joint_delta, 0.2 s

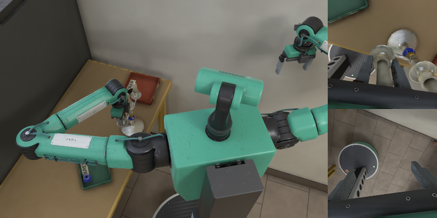R joints 16 113 7 126 -58 96 -144, 354 -415 1231, 0 0 -100, 0 -100 0, 110. L joints 76 74 -81 135 -96 89 130, 397 314 997, 1 0 -100, 93 -36 1, 37. Torso joints 678. Base. Camera -460 257 2207, 58 -9 -81, -17 -98 -1

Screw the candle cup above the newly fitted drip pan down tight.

L490499512500498505755500 B500500500
